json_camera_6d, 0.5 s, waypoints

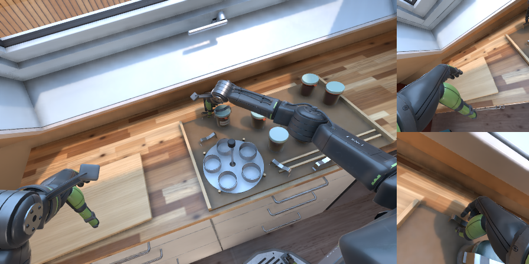R 43 -93 943, -4 66 75, -23 -74 64, 15, tips 15 26 125, 15 69 126, 6 43 74, -10 41 66, -22 39 60. L -251 156 464, 16 62 77, 52 61 -60, 96, tips 15 12 123, 21 -106 124, 4 -106 125, -13 -107 122, -28 -104 102. Base. Camera 720, -16 -62 -77
{"right": {"position": [0.043, -0.093, 0.943], "rotation": [-0.973, 0.143, -0.179, -0.225, -0.737, 0.638], "gripper": 0.015, "thumb": [0.015, 0.026, 0.125], "index": [0.015, 0.069, 0.126], "middle": [0.006, 0.043, 0.074], "ring": [-0.010, 0.041, 0.066], "little": [-0.022, 0.039, 0.060]}, "left": {"position": [-0.251, 0.156, 0.464], "rotation": [0.836, -0.499, 0.229, 0.525, 0.605, -0.598], "gripper": 0.096, "thumb": [0.015, 0.012, 0.123], "index": [0.021, -0.106, 0.124], "middle": [0.004, -0.106, 0.125], "ring": [-0.013, -0.107, 0.122], "little": [-0.028, -0.104, 0.102]}, "base": [0.000, 0.000, 0.000]}

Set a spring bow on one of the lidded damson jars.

{"right": {"position": [0.043, -0.093, 0.943], "rotation": [-0.973, 0.143, -0.179, -0.226, -0.737, 0.638], "gripper": 0.002, "thumb": [0.015, 0.035, 0.125], "index": [0.016, 0.057, 0.126], "middle": [0.006, 0.043, 0.074], "ring": [-0.010, 0.041, 0.065], "little": [-0.021, 0.039, 0.059]}, "left": {"position": [-0.251, 0.156, 0.465], "rotation": [0.836, -0.498, 0.230, 0.525, 0.605, -0.599], "gripper": 0.096, "thumb": [0.015, 0.012, 0.123], "index": [0.021, -0.106, 0.124], "middle": [0.004, -0.106, 0.125], "ring": [-0.013, -0.107, 0.122], "little": [-0.028, -0.104, 0.102]}, "base": [0.000, 0.000, 0.000]}
